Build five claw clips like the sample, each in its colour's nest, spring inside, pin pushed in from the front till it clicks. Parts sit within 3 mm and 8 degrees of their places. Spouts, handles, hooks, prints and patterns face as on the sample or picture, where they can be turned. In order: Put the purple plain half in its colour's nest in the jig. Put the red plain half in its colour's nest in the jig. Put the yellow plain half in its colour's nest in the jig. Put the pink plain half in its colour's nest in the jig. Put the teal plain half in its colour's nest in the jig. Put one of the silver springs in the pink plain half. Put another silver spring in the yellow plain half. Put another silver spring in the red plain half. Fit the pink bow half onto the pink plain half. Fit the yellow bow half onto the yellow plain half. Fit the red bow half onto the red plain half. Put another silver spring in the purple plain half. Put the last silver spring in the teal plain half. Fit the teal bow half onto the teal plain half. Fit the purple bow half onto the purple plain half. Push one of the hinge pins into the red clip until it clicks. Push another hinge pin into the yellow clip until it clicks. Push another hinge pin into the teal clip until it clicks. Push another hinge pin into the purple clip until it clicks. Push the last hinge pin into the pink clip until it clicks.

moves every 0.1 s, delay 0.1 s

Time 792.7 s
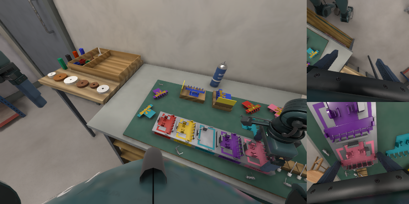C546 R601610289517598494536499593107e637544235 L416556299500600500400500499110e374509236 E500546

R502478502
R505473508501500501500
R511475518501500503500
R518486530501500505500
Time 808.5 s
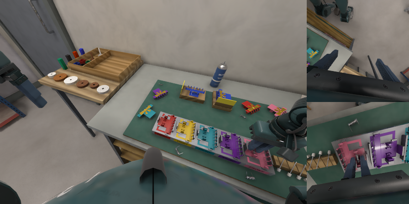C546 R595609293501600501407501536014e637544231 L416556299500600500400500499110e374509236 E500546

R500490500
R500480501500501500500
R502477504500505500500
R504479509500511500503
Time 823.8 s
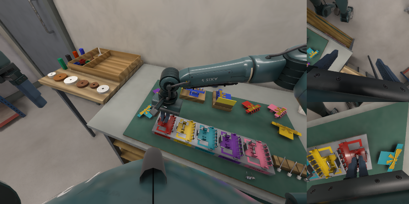C546 R515609324499600500407499536007e585534308 L416556299500600500400500499110e374508236 E500546

hold
R500501500
R500498500
R500490500
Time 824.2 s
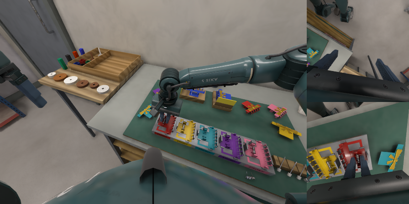C546 R515609324499600500407500536014e585534308 L416556299500600500400500499110e374508236 E500546

R501480500
R506473501500503500500
R515473502500507500540
R529482504499512500540e525488487
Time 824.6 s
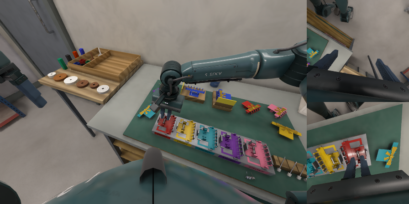C546 R516600324499600500408499539014e589529306 L416556299500600500400500499110e374508236 E500546

R543494504499518500540e536495481
R553500506499523501540e543500475
R558500506499525501540e545503470
R561500506499526501540e543503466
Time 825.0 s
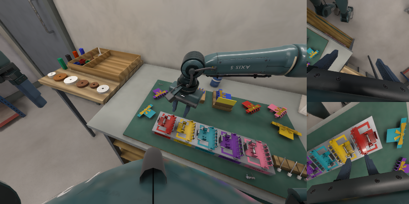C546 R533597326498600499420499560043e602528299 L416556299500600500400500499110e374508236 E500546

R562500506499526501540
R561500507499526501540
R561500507499527500537
R561500507499526500500
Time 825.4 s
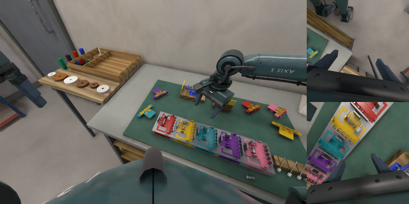C546 R559597329495600499450499586079e619530283 L416556299500600500400500499110e374509236 E500546

R561500507499526501500
R561500507500526501500e517505470
R561500506500526501500e513503474
R561500507500526501500e510503478
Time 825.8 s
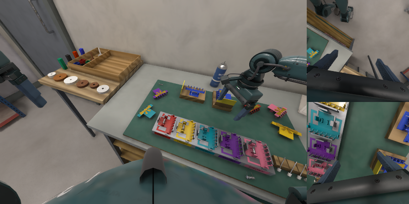C546 R589597333493600500492499600107e630534266 L416556299500600501400500499110e374508236 E500546

R560500507500526500500
R561500507500526500500
R561500507500526501500
R561500507501526501500
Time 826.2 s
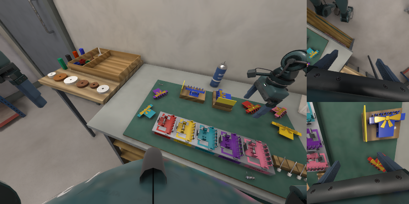C546 R616597336492600503532500595107e633536260 L416556299500600501400500499110e374508236 E500546

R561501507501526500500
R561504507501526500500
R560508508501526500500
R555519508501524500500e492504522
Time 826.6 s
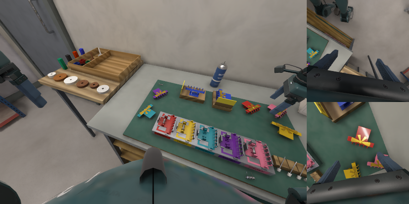C546 R639598338492599506562500578107e633537261 L416556299500600501400500499110e374509236 E500546

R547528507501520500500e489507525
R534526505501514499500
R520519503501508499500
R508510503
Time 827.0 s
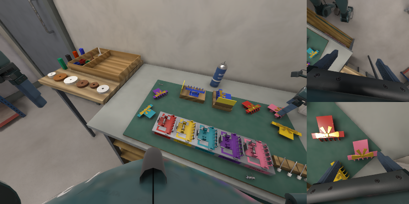C546 R661608341493599509584500554107e628541272 L416556299500600501400500499110e374508236 E500546

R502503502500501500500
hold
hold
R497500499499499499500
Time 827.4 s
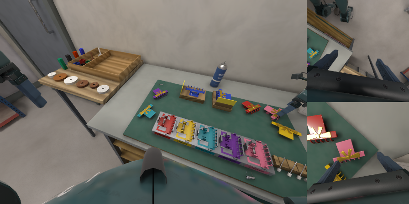C546 R662610341493599510585500553107e627541273 L416556299500600500400500499110e374508236 E500546

R493500498498499498500
R488500497495499497500
R484500496494498496500
R486500496495498496500
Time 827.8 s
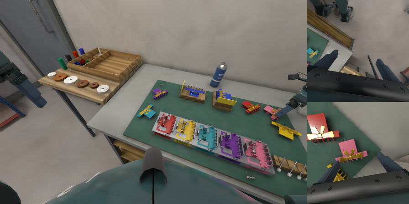C546 R659610340496600506584500554107e628540272 L416556299500600500400500499110e374508236 E500546

R491501497496499497500
R496501499
hold
hold
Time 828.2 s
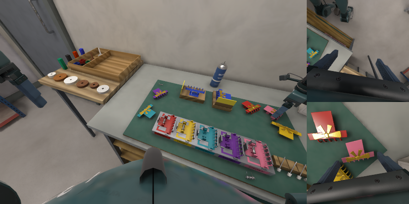C546 R655610339501600500583500555107e628539271 L416556299500600500400500499110e374508236 E500546

R500506499
R500513500
R500514500
R500510500
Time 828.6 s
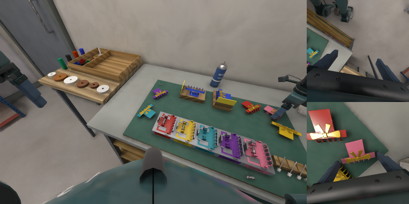C546 R655614339500600500583500555107e628541272 L416556299500600500400500499110e374508236 E500546

R500506500
R500503500500500500492
R500502500
hold
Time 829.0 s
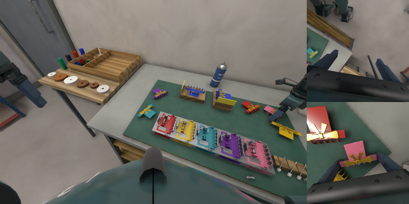C546 R655616339500600500583500555107e628541272 L416556299500600500400500499110e374508236 E500546

R500501500
R500501500500500500492
hold
hold
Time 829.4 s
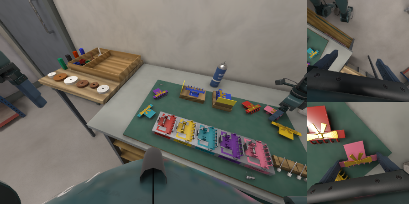C546 R655616339500600500583500555100e628541272 L416556299500600501400500499110e374508236 E500546

R500501500500500500492
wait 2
R500492500
R500482500
R499469500
R497463498500499500500
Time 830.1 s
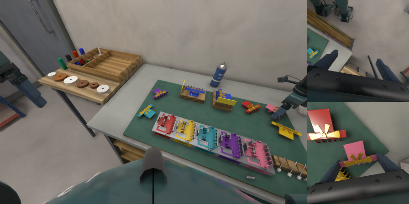C546 R655609339500600500583500555100e629539270 L416556299500600500400500499110e374508236 E500546

R491471492500496500500
R483484484499494500500
R474493475499492501500
R466498468500489501500
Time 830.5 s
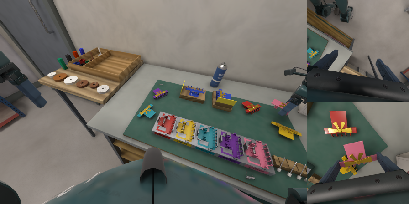C546 R649600334501600500579500561100e631536264 L416556299500600500400500499110e374508236 E500546

R460500464500487501500
R457500462500487501500
R457500461499486501500
R457501461499486501500
